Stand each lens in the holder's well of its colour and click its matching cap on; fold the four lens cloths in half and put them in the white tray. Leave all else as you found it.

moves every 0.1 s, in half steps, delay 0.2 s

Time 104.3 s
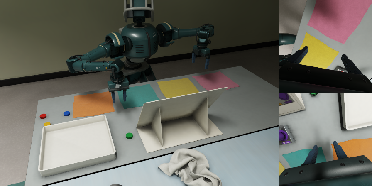C532 R464676512500600499405500469055e399633550 L599662596500600500552500415110e626623665

R399506493
R401506490
R400508488
R404510487500500502505
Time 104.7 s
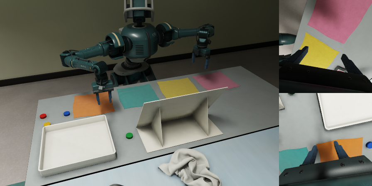C532 R443678510501600499405500469055e388629563 L599662596500600500552500415110e626623665

R401512486
R401512484
R400514482500502500497e485494529
R399514478e490500519
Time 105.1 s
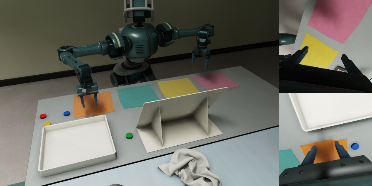C532 R422680507500600499405500469060e383625572 L599662596500600500552500415110e626623665

R401516476
R403518475
R405518475
R409518474
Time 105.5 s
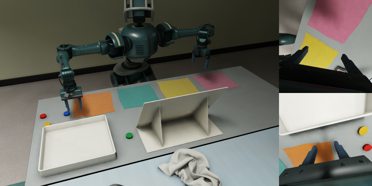C532 R401683501501600499405501469057e381625575 L599662596500600500552500415110e626623665

R409518474
R411516473
R417516476
R428514477
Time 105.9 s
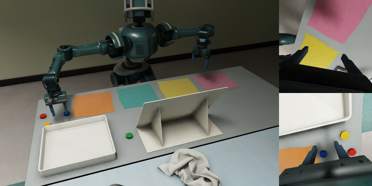C532 R382687495501600500405501469057e383626571 L599662596500600500552500415110e626623665

R446512481
R459508486500500500500
R473506490
R484502494
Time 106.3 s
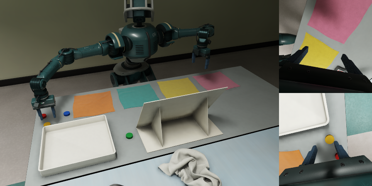C532 R370690491501600500405501469057e387629565 L599662596500600500552500415110e626623665

R493502496
R498500499
hold
hold
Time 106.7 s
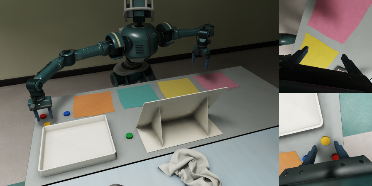C532 R367690490501600500405501469057e388630563 L599662596500600500552500415110e626623665

R500510500500500500503
R500520500500500500497
R502528500
R500530500500500502493
R500532498
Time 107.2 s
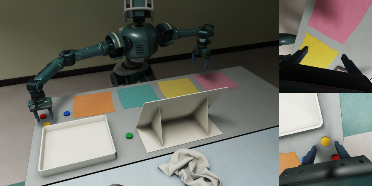C532 R367693490501600500405501469056e388630563 L599662596500600500552500415110e626623665

R500530498
R502524500
R500516500
R500508500500500500503
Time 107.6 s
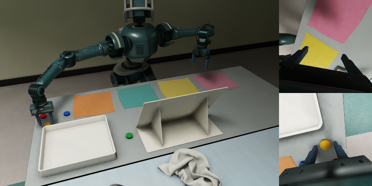C532 R367700490501600500405500469053e389631562 L599662596500600500552500415110e626623665

R500502500
hold
R500500500500500500496
hold
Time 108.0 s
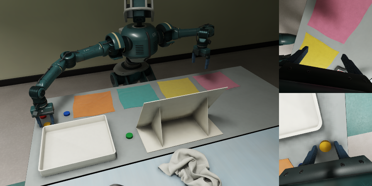C532 R368701490501600500405501469056e389632561 L599662596500600500552500415110e626623665

hold
R500500500500500500460
R500500500500500500460
R500500500500500500460
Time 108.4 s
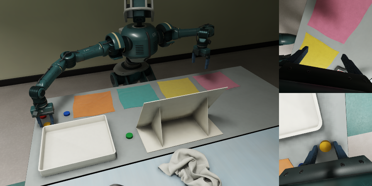C532 R368701490501600500405501469048e389632561 L599662596500600500552500415110e626623665

R500500500500500500463
hold
hold
R500486500
R500470500
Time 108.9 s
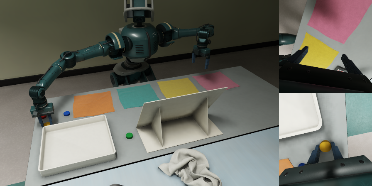C532 R368701490501600500405500469036e389632561 L599662596500600500552500415110e626623665

R502450501
R509436502
R535436510500500498500
R563448521
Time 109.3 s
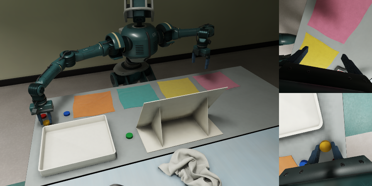C532 R368694490500600500405500469036e388630563 L599662596500600500552500415110e626623665

R584466528
R597482531e479490538
R603490533e484496533
R603492533
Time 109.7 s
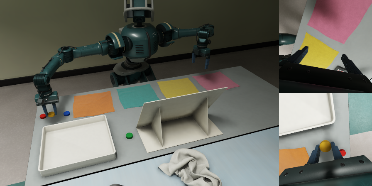C532 R381684495500600499405500469036e382626572 L599662596500600500552500415110e626623664

R602492534
R599494531
R599494533
R601492532
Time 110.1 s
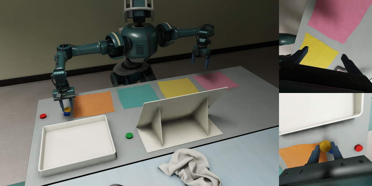C532 R402681502500600499405500469036e381625576 L599662596500600500552500415110e626623664

R603490532
R602492530
R604492529
R603492525
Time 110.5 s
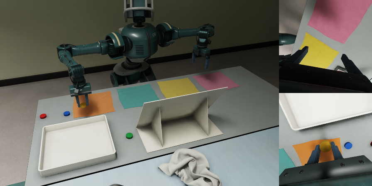C532 R423679510500600499405500469036e382625573 L599662596500600500552500415110e626623664

R603494523
R604494521
R603494517
R602494513
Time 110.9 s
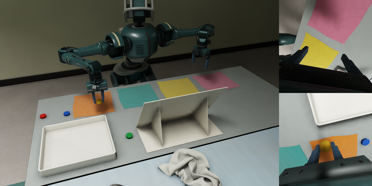C532 R445678515500600499405500469036e388629563 L599662596500600500552500415110e626623664

R604496511e555518434
R605496508e566512434
R606496504
R604496502
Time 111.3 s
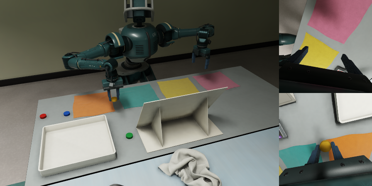C532 R467676519500600499405500469036e400632549 L599662596500600500552500415110e626623665

R603498500
R604498496500500500500
R604498494
R604498494e594498464
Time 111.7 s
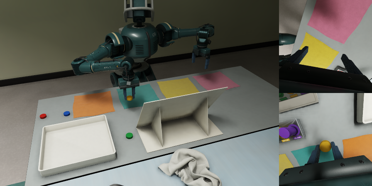C532 R489676520500600500405500469036e419635537 L599662596500600500552500415110e626623665

R604498494
R605498492
R599500493
R591500493
